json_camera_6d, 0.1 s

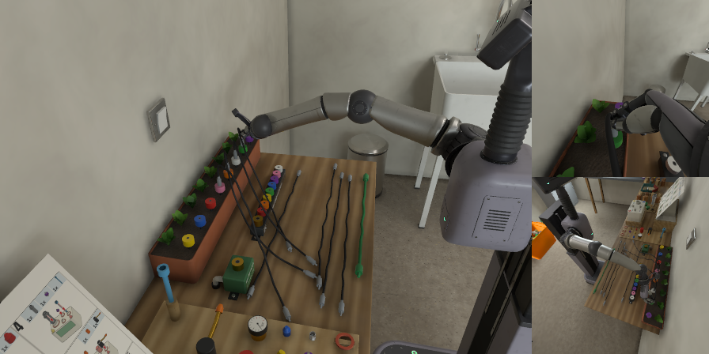R -80 -143 1387, -62 39 68, 47 -51 72, 0, tips 14 32 106, 22 44 106, 5 45 105, -8 36 48. Base. Camera 808, -5 -83 -56
{"arm": {"position": [-0.080, -0.143, 1.387], "rotation": [-0.628, -0.766, -0.141, 0.466, -0.515, 0.720], "gripper": 0.000, "thumb": [0.014, 0.032, 0.106], "index": [0.022, 0.044, 0.106], "middle": [0.005, 0.045, 0.105], "ring": [-0.008, 0.036, 0.048]}, "base": [0.000, 0.000, 0.000]}

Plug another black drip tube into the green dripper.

{"arm": {"position": [-0.080, -0.127, 1.398], "rotation": [-0.639, -0.759, -0.126, 0.465, -0.512, 0.723], "gripper": 0.000, "thumb": [0.014, 0.054, 0.099], "index": [0.018, 0.034, 0.102], "middle": [0.004, 0.039, 0.102], "ring": [-0.008, 0.036, 0.048]}, "base": [0.000, 0.000, 0.000]}
